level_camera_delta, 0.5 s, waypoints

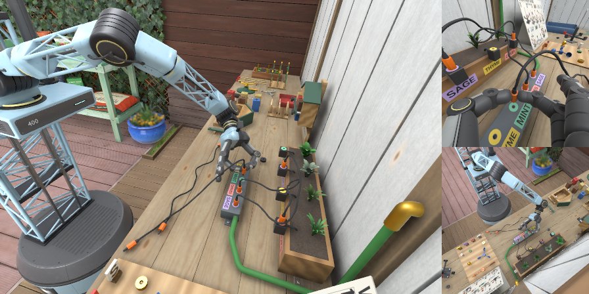R 108 496 587, 24 41 -88, -97 1 -26, 8, tips 0 -19 157, 30 91 178, 0 13 161, -30 91 178. Camera 586, 3 56 83, 100 -5 0

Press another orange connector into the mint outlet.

R499510501496500498492t500511494i500502499m500482489r500502499
